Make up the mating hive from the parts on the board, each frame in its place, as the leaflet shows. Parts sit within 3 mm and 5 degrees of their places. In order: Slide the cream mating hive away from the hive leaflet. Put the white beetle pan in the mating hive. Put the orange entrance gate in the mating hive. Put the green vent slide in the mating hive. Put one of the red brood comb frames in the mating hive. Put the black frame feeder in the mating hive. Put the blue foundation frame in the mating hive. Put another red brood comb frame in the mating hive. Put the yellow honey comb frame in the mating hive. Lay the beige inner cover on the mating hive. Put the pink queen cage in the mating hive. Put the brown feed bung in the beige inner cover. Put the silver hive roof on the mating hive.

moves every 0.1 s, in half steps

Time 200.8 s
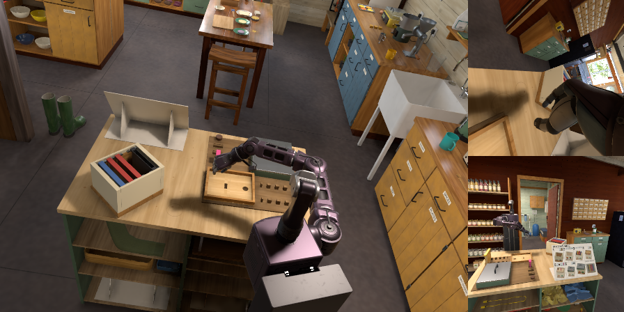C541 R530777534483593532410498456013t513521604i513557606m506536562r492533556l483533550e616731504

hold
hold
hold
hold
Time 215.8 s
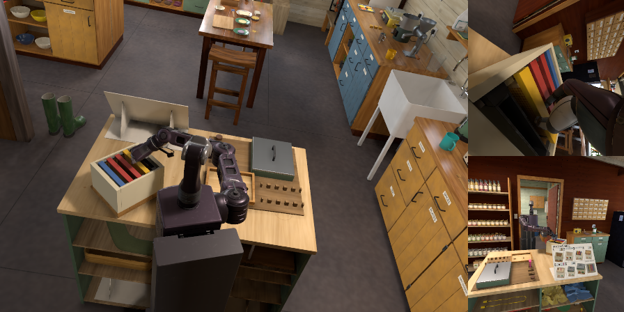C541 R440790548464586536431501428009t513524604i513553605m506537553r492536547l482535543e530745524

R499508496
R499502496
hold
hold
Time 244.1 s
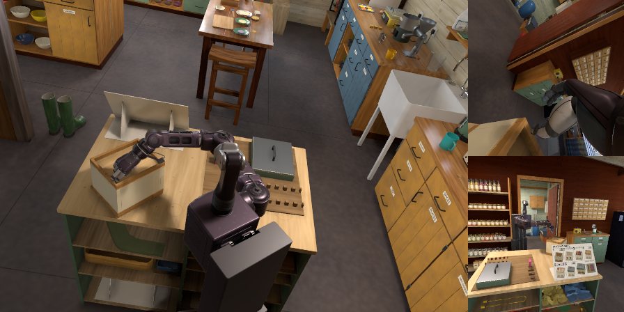C541 R436769504458591508449484415043t513511605i520565605m505567605r492534556l483533550e530733530

R590526554506524498500t500503500i500497500m500496500e602490527
R593528554506524498500t500503499e603494519
R593524554506524498500t500506499i500497500m500498500r500500499l500500499e600494511
R593526554507524499500t500502500i500500501r499500500l499500500e598494505
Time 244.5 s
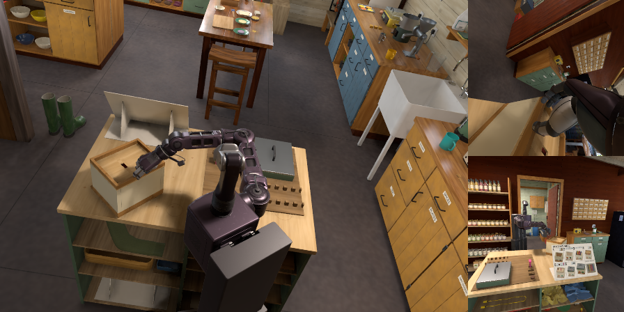C541 R455775517461590519435487425034t513516604i520562605m505563605r492534556l483533550e551731534

R590526554509524498500t500506499i500497499m500496499r500500499l500500499e597498498
R591528556508524497500t500499500i500501500m500500501r500500501l500500501e595502492
R590526557508524497500m500501500
R588526558507524499500
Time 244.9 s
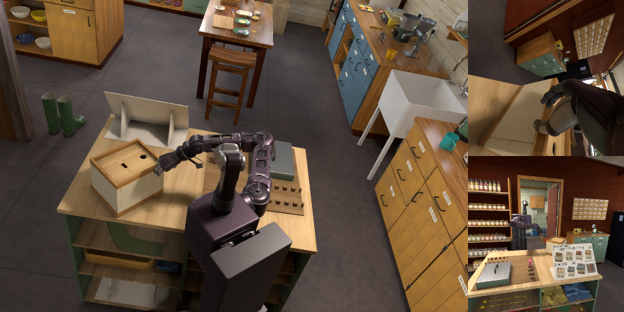C541 R474780529466589530423492436032t513517604i520562605m505562605r492534556l482533550e570732533

R587526559507524499500m500501500
R584528566507524499500
R578526571508524497500r500500499l500500499e560504476
R571526579508526497500e547502479
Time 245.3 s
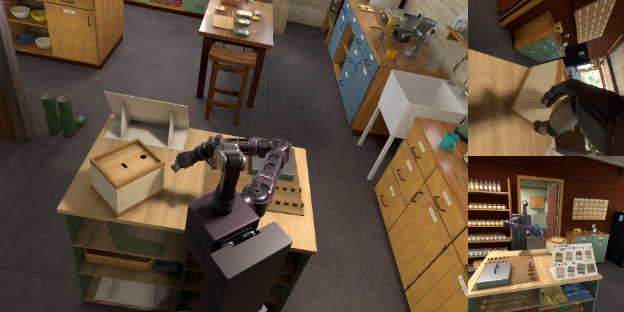C541 R491786544472587539414495450034t513516604i520562605m505563605r492534556l482533551e586734528

R565526581509526498500e536504482
R564528585509524498500e531510484
R562528586509524498500e521508488
R562526589507524499500
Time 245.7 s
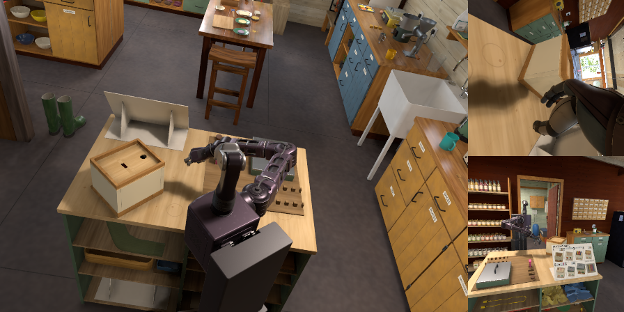C541 R504791561480585548406498465034t513516604i520562605m505563605r492534555l482533550e592735525

R560524587507526499500
R560526587509526498500
R560526587509524498500
R562526589509524498500
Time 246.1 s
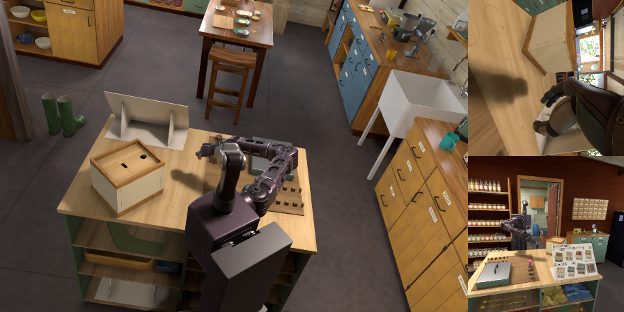C541 R517797580489583555402499482034t513516604i520562605m505563605r492534555l482533550e593737524

R560526587509526498500
R558524584509524498500
R553522581507522499500
R542518564507518499500
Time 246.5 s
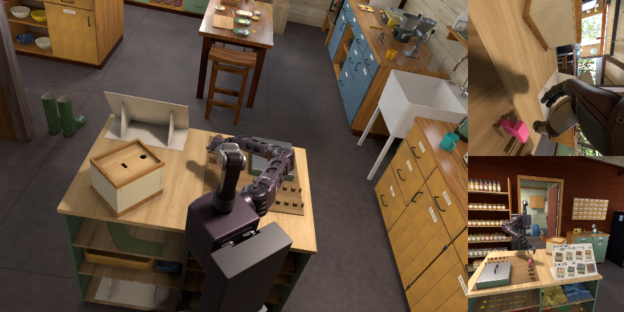C541 R529802598499580560400500498034t513516604i520562605m505563605r492534555l482533550e590742525

R529512543506514501500e480512510
R514506522
hold
hold
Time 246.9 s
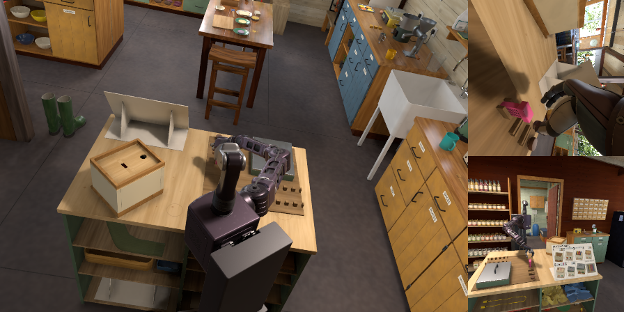C541 R533804605502579561400500504034t513516604i520562605m505563605r492534555l482533550e588744526

hold
hold
hold
R498496497
R496496495
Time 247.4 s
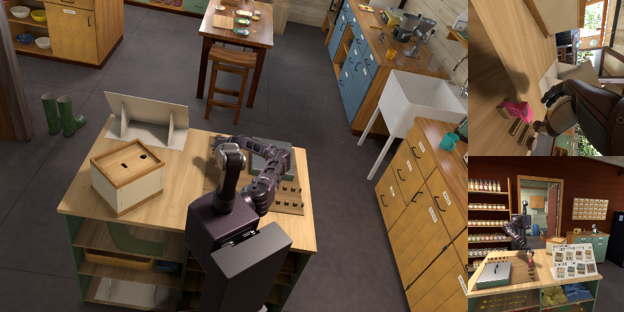C541 R533804605503579561400500504034t513516604i520562605m505563605r492534555l482533550e588743526

hold
hold
hold
R499510506
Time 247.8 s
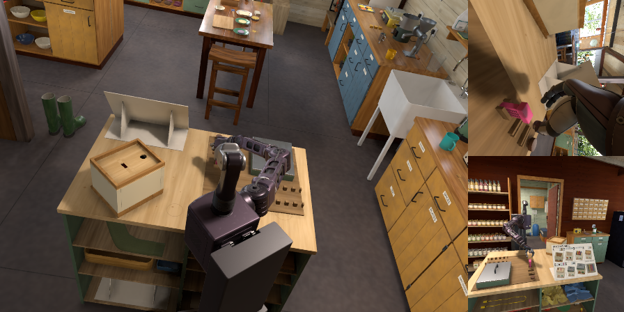C541 R533804605503579562400500504034t513516604i520562605m505563605r492534555l482533550e588743526

R499526516
R501536514
R499536508
R500530503
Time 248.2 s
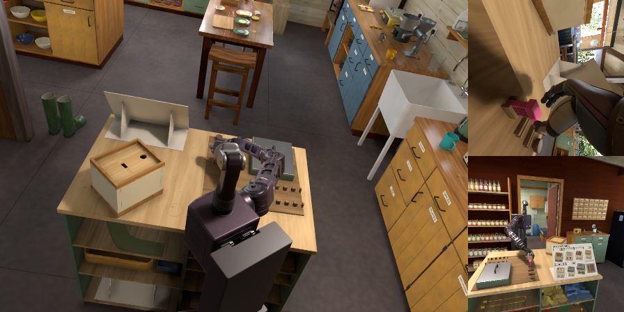C541 R533810607502579561400500504034t513516604i520562605m505563605r492534555l482533550e583749527

R500524500502502499500
R500514497
hold
hold
Rt500504500i500495500m500495500
